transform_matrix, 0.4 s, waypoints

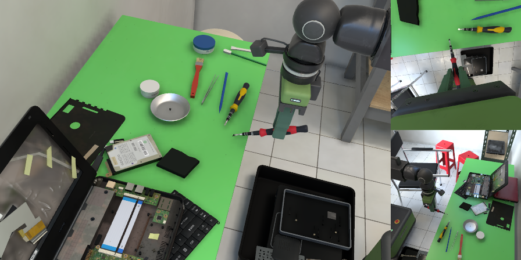R 691 -35 62, 2 0 -100, 10 -99 0, 18. Camera 737 584 674, 14 -67 -73, -96 -27 6
matrix: 0.995 0.101 0.017 0.691 0.101 -0.995 0.001 -0.035 0.017 0.001 -1.000 0.062; gripper: 0.018

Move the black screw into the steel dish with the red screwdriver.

matrix: 0.995 0.101 0.017 0.691 0.101 -0.995 0.001 -0.035 0.017 0.001 -1.000 0.067; gripper: 0.016
